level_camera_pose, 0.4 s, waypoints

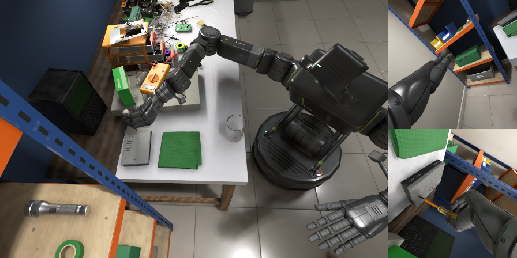R -278 644 437, -96 27 2, 1 10 -99, 14, tips 16 31 124, 21 59 125, 4 61 124, -12 59 121, -27 58 110. L 317 651 80, -38 91 -16, 84 42 34, 30, tips 56 -104 75, 27 -144 97, 5 -154 101, -18 -145 98, -39 -121 88. Camera 1530, -6 86 51, 100 7 0
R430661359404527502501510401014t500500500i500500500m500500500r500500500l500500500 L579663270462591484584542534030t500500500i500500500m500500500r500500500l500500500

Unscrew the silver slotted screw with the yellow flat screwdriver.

R430662360404526502501509400000t504542478i499472486m501488494r501493497 L579663270461591484585542534030t500500499m500499499l500498497
